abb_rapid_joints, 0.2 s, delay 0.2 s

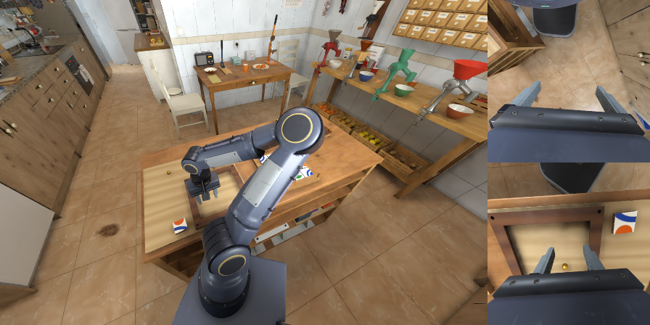R joints -33 -29 -60 134 -50 63 53, 198 -390 83, -1 0 -100, 80 60 -1, 56. L joints -22 10 -1 83 -19 94 21, 405 184 324, 0 0 -100, 0 100 0, 110. Torso joints 513. Base. Head -79 47. Camera -13 -79 666, 13 -67 -73, -98 -20 0
T_ROB_R: MoveAbsJ [-32.9,-29.3,-59.7,134.1,-50.4,62.9,52.8], vmax, fine, tool0;
T_ROB_R: g_MoveTo 55.9;
T_ROB_L: MoveAbsJ [-22.0,9.9,-1.0,83.2,-18.6,94.2,20.9], vmax, fine, tool0;
T_ROB_L: g_MoveTo 110.0;
Set_torso [512.6];
Set_base [0.0,0.0,0.0];
Set_head [-78.7,47.0];

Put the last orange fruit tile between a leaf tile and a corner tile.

T_ROB_R: MoveAbsJ [-54.0,-5.6,-68.7,134.4,-33.8,47.9,59.7], vmax, fine, tool0;
T_ROB_L: MoveAbsJ [-22.0,9.9,-1.0,83.1,-18.5,94.3,20.8], vmax, fine, tool0;
Set_base [-0.1,0.0,0.0];
